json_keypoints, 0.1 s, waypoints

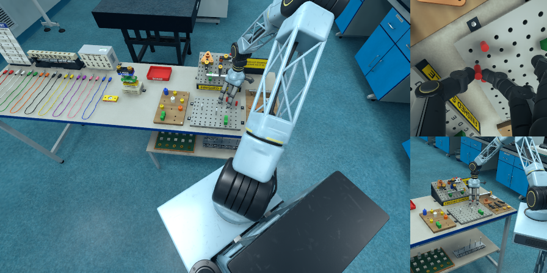R 573 -420 79, -2 5 -100, -35 94 5, 7, tips 0 -17 175, 30 95 176, 0 13 177, -30 95 176. Camera -2 164 875, 44 -29 -85, -55 -83 0
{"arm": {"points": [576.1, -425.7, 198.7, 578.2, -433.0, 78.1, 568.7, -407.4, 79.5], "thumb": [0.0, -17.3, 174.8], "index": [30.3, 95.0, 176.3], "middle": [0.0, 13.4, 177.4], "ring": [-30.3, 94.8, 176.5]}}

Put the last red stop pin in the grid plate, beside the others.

{"arm": {"points": [575.0, -425.2, 190.1, 575.8, -429.5, 69.7, 568.9, -410.8, 70.7], "thumb": [0.0, 0.2, 167.1], "index": [30.3, 94.8, 176.4], "middle": [0.0, -13.6, 163.5], "ring": [-30.3, 94.4, 176.7]}}
